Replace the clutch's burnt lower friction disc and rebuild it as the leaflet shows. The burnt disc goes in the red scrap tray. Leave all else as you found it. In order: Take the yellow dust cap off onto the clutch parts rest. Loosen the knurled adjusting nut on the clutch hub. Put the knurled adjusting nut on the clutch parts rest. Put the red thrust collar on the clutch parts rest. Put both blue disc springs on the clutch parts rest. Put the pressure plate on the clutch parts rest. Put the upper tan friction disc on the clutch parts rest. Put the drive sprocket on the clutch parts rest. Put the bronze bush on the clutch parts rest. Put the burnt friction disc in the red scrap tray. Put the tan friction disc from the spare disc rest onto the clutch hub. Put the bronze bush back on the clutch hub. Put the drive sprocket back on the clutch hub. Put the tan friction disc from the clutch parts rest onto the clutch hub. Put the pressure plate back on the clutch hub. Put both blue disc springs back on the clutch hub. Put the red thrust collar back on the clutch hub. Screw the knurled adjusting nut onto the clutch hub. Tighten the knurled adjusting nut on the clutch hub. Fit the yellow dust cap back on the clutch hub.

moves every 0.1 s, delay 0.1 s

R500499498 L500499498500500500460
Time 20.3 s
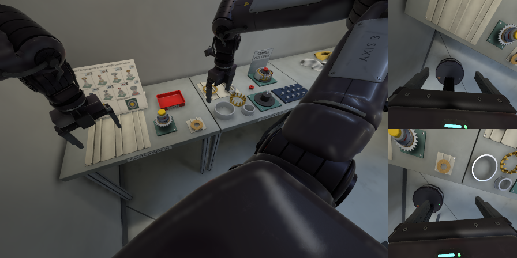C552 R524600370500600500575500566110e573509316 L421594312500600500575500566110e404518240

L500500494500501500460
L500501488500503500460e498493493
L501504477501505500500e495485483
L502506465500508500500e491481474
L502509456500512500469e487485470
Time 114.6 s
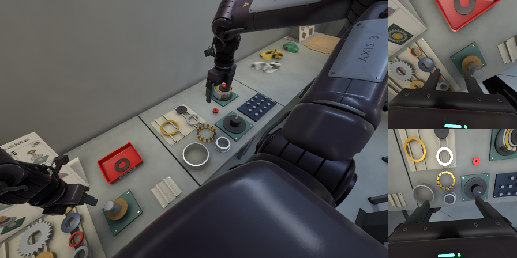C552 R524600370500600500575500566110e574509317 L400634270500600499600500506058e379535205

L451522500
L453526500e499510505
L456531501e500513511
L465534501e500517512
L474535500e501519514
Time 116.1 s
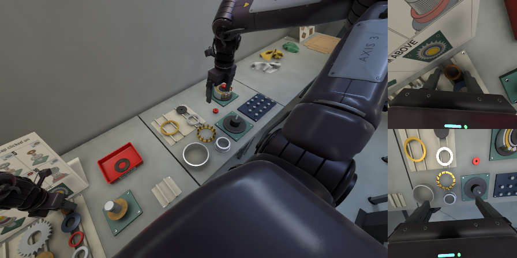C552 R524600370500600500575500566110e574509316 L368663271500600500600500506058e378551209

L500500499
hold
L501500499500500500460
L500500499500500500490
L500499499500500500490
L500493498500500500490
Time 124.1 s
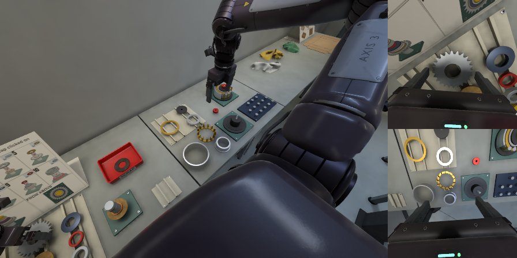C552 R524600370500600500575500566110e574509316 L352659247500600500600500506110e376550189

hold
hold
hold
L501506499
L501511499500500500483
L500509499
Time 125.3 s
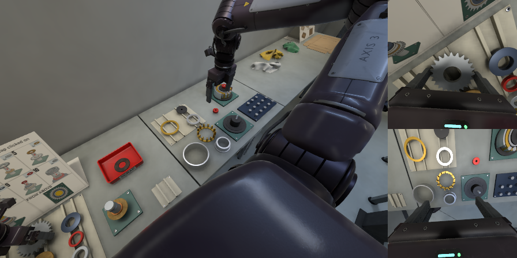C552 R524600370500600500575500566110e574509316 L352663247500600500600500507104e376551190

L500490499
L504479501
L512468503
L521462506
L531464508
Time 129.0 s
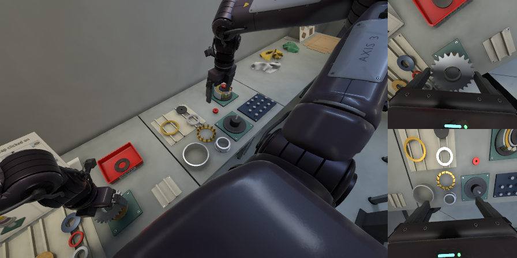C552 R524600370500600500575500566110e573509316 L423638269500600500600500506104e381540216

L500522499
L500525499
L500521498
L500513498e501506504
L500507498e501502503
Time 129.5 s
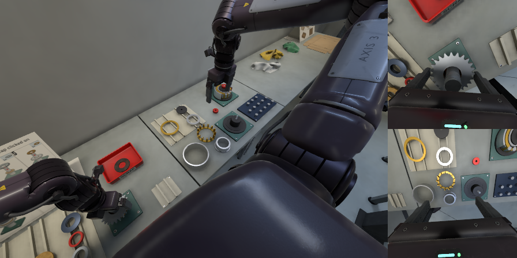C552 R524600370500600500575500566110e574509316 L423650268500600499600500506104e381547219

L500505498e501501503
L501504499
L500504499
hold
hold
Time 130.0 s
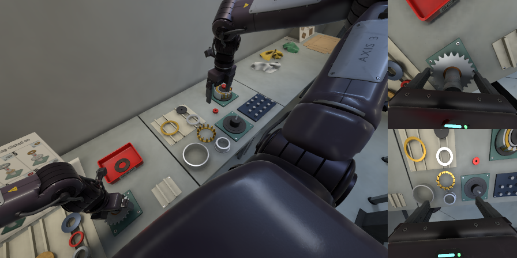C552 R524601370500600500575500566110e573509316 L423654268500600500600500507104e381548220

L500500498501500500510
hold
L500500499500500500500
hold
hold
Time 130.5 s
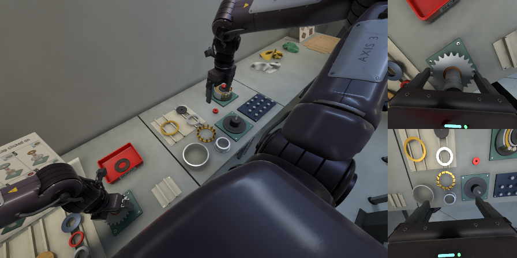C552 R524601370500600500575500566110e573509317 L423654268500600500600500507105e381548220

L500500498
L500499498
L500494498
L500487499
L500476499
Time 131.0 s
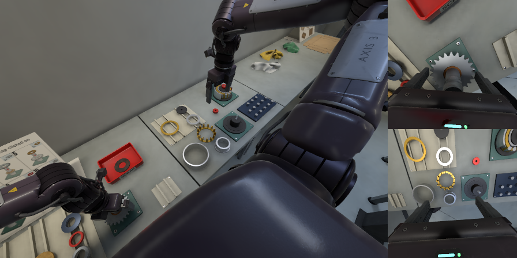C552 R524601370500600500575500566110e573509316 L423651268500600500600500506110e381547219

L500467499
L500463498
L499464497500500500480
L492472493e500482488
L484481487e499480481
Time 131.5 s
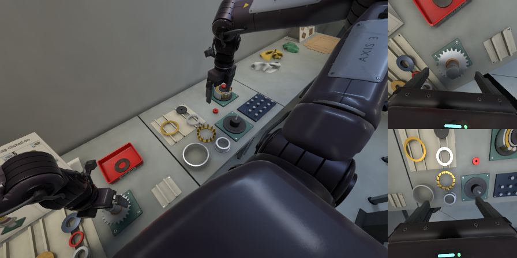C552 R524601370500600500575500566110e573509316 L422634268500600500600500507110e380537213

L474490479e497483470
L466498473
L463504470
L463508470
L463510471
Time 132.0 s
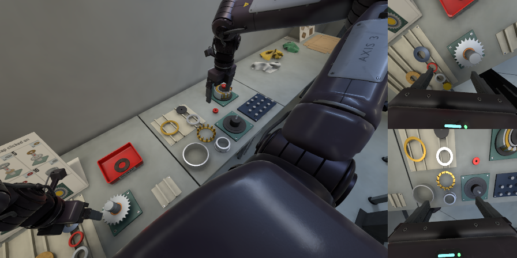C552 R524600370500600500575500566110e573509317 L406632256500600500600500507090e378535191

L464512472
L464514472
L464517472
L465519472
L466521473
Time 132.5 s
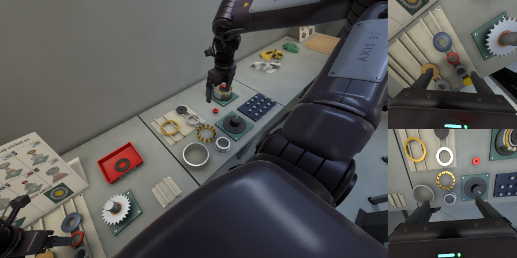C552 R524600370500600500575500566110e573509317 L386640241500600500600500506090e379542172

L468525475e504516484
L471529478e503517487
L478529483e501515494
L485527488
L493520493
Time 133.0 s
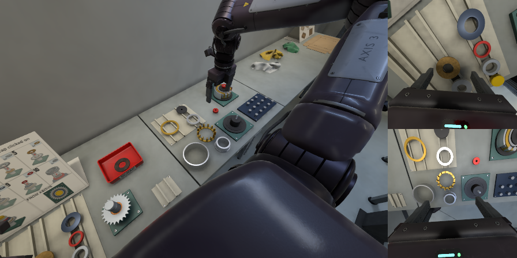C552 R524600370500600500575500566110e574509317 L370656229500600500600500506090e381550166

L498512497
L500506499
hold
hold
L501499499
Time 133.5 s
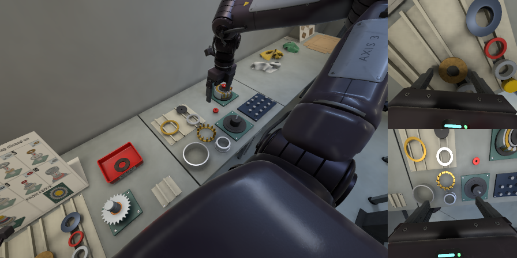C552 R524600370500600500575500566110e574509317 L369660228500600500600500507090e381551167

hold
hold
L501499500
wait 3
L501503499
L501507499500500500472
L501507499
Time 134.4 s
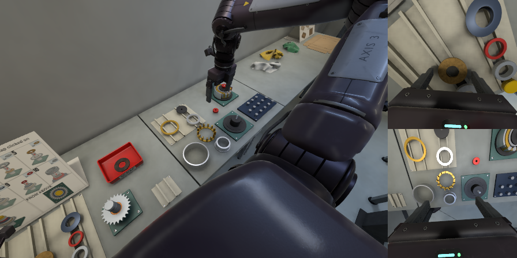C552 R524600370500600500575500566110e573509317 L369661229500600500600500507090e380551167

hold
L500501499
L501500499500500500460
L501500499500500500490
L500499499500500500490
L500494499500500500490
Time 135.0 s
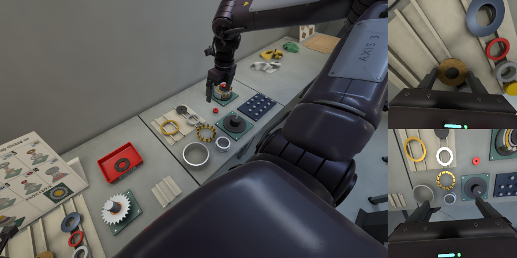C552 R524600370500600500575500566110e573509317 L369662229500600500600500507072e380551168

L501486500
L507474504
L514465509
L522463515
L530467521500500500500
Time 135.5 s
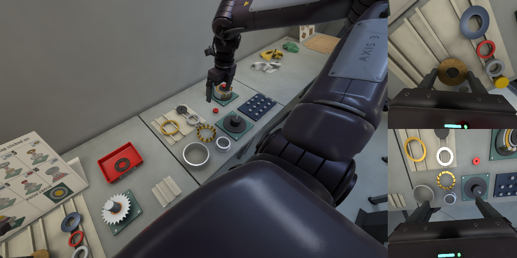C552 R524599370500600500575500566110e574509317 L375648233500600500600500507072e381549166

L534472525
L536476526e492489529
L538479527e492487534
L539481528
L540484529e494487541
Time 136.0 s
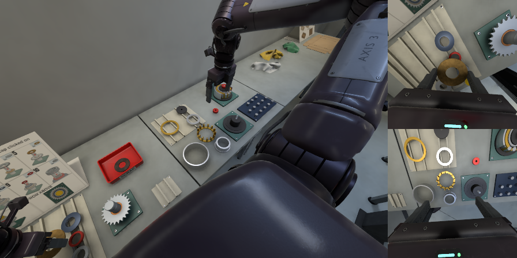C552 R524600370500600500576500566110e573509317 L393636246500600500600500507072e378543180

L542487530e498477549
L542490530e503475553
L541492529e507485553
L539497527e507495547
L533503523e508502541
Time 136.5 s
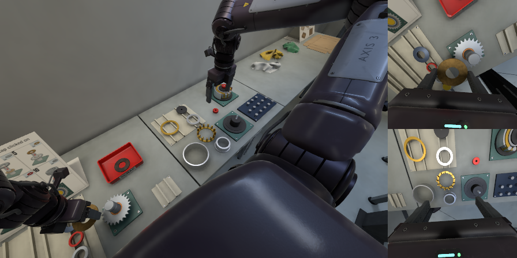C552 R524600370500600500575500566110e573509316 L415631263499600500600501507072e379535208

L521508514e507505529
L510509506
L503506500
L500502498
hold
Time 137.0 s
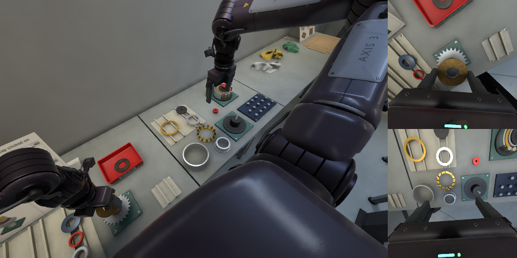C552 R524600370500600500575500566110e573509316 L424635268500600500600500507072e381537215

hold
L500501499
L500503499
L500505499
L500507499
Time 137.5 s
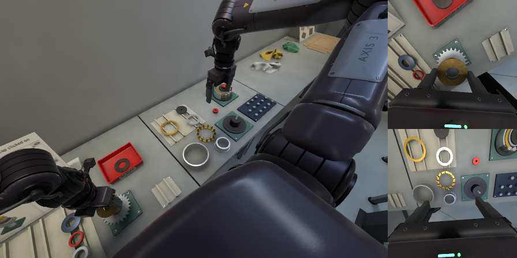C552 R524601370500600500576500566110e573509316 L424636269500600500600500507072e381537216

L500511498
L500517499
L500523499
L500526499
L500522499
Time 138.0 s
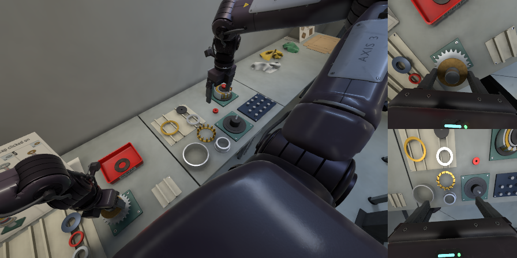C552 R524600370500600500575500566110e573509317 L424647269500600500600500507072e381544219

L500515499501500500518
L500508499
L500503499
hold
hold
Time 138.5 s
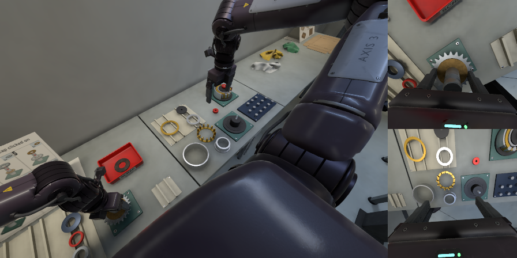C552 R524600370500600500575500566110e573509317 L423651269500600500600500507088e381547219

hold
hold
hold
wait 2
L499500498e501497502
hold
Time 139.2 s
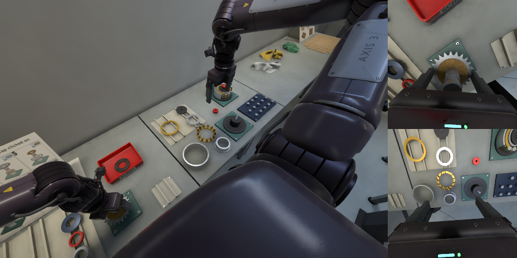C552 R524600370500600500575500566110e573509316 L423651269500600500600500507090e381546219

hold
hold
L500488498
L500475498
L500462499
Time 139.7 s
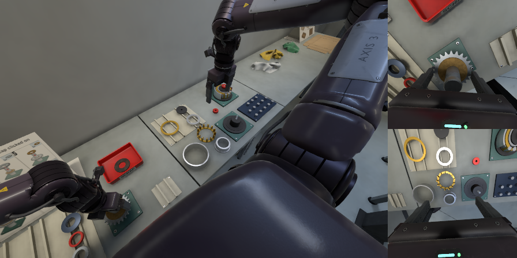C552 R524601370500600500575500566110e573509316 L423646268500600500600500507090e381543218

L499456496500500500496
L493464487e499480482
L484478476e495487469
L475491465e492497455
L470501457e493505446
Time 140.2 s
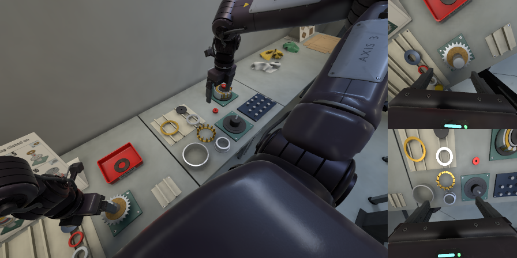C552 R524600370500600499575500566110e573509316 L415631257500600501600500507086e378535201

L469507454e497508443
L470510456
L471512458
L472514459
L473516460
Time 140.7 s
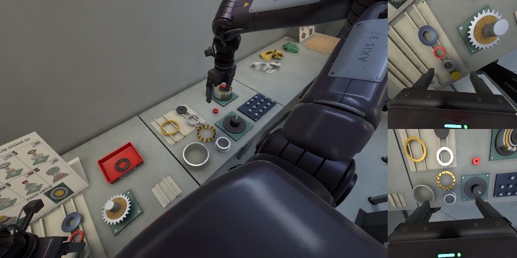C552 R524600370500600500575500566110e573509317 L400636236501600501600499506086e380543169

L474519462
L475521464
L477523466
L480526470
L483527475
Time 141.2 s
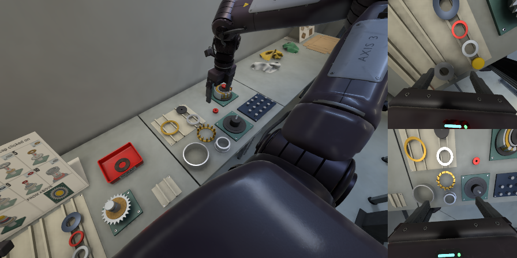C552 R524600370500600500575500566110e573509317 L386651216500600500600499507086e390551150

L488524483
L493520490
L497514495
L500508498
hold
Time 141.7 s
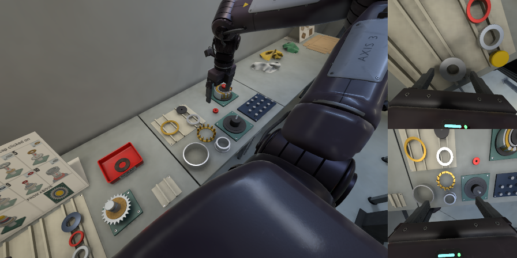C552 R524600370500600500575500566110e573509317 L383659212500600500600500507086e391552148

L501500500
hold
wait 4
L502499500
hold
hold
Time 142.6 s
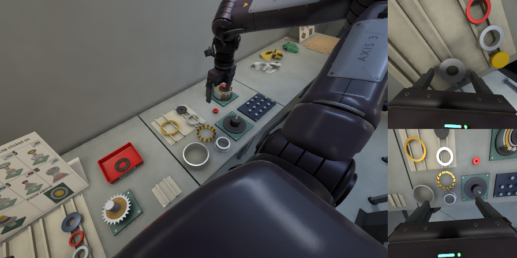C552 R524600370500600500575500566110e573509317 L383659213500600500600500507086e390552149

L500500499
hold
L500503499
L501508499
L501509499500500500472
L500506499
hold
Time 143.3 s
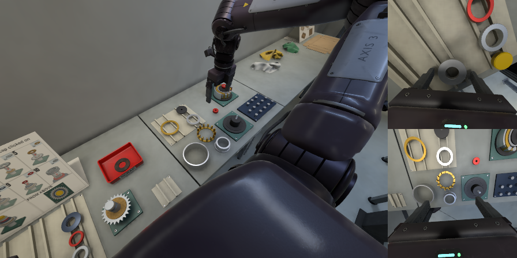C552 R524600370500600500575500566110e573509317 L383662213500600500600500507086e389552151

L501500499
L501500499500500500460
L501500499500500500490
L501499499500500500490
L501493499500500500490
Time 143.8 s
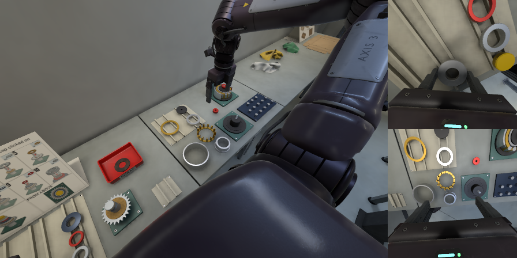C552 R524600370500600500575500566110e573509317 L383663212500600500600500507069e389552151

L501485501
L505474506
L510464513
L517463522
L522467530
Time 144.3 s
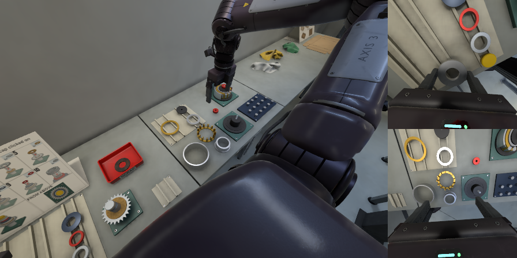C552 R524600370500600500575500566110e573509317 L387648219500600500600500507069e389551150

L525472535
L527475537
L528479538500500500500
L529481539
L531483540
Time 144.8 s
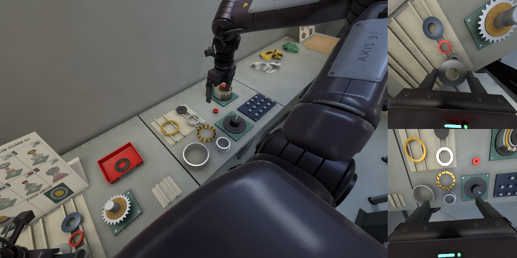C552 R524600370500600500575500566110e573509317 L402635239500600500600500507069e379544173

L531486541e493479562
L531489542e500472565
L530491543e506475563
L529497539e510488557
L525502533e510497546
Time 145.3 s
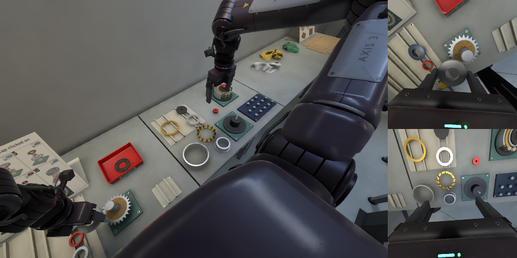C552 R524601370500600500576500566110e573509316 L419631262500600499600500507069e379534207

L517507521
L508509509
L502505502
hold
L500499498
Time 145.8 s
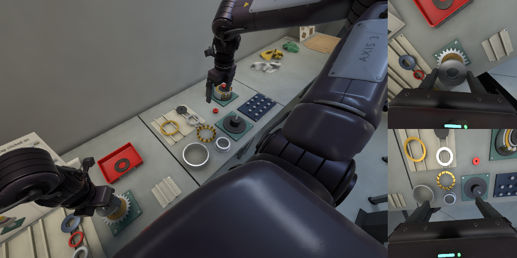C552 R524600370500600500575500566110e574509316 L424634269500600500600500507069e382535216

hold
hold
hold
hold
L499499497
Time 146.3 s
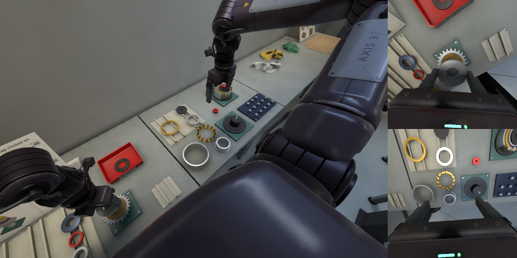C552 R524600370500600500575500566110e573509316 L424634269500600500600500507069e381535216

hold
hold
hold
L500501499
L500503499
L500504498
